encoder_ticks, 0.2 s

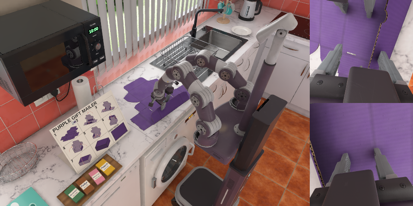R joints -14 52 14 73 28 40 -96, 536 -2 928, 1 31 -95, 100 -2 0, 55. L joints -6 28 22 100 41 20 -123, 496 96 980, 24 -24 -94, -97 0 -24, 81. Torso joints 765. Base. Camera -305 1007 2137, 49 -54 -69, -72 -69 2
1890,2635,2208,2876,2364,2503,952,55,1984,2362,2300,3182,2511,2273,646,81,765,0,0,2048

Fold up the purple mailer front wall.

1889,2647,2211,2870,2367,2501,944,55,1983,2362,2301,3179,2512,2267,644,80,764,0,0,2048
